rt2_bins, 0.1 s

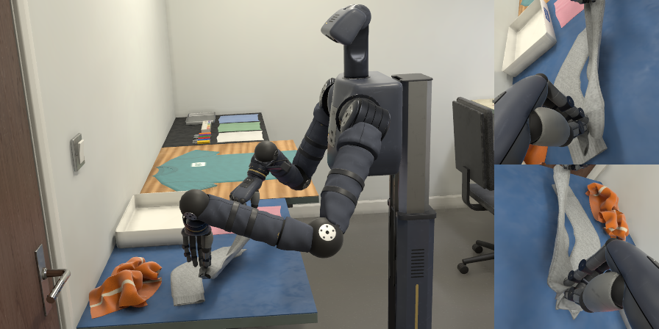R 385 18 103, 0 0 -100, 74 68 0, 0, tips 16 39 125, 24 51 126, 4 50 125, -12 47 122, -27 49 109. L 500 295 103, 0 0 -100, -9 100 0, 0, tips 15 -43 124, 22 -50 126, 4 -49 127, -12 -47 122, -28 -49 109. Base. Camera 372 1731 748, 0 -97 -26, -100 1 -6

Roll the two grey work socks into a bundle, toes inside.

0 145 121 128 128 128 129 255 128 128 128 128 128 128 128 128 128 128 128 128 128 128 128 145 123 128 128 129 128 255 128 128 128 128 128 128 128 128 128 128 128 128 128 128 128 128 128 128
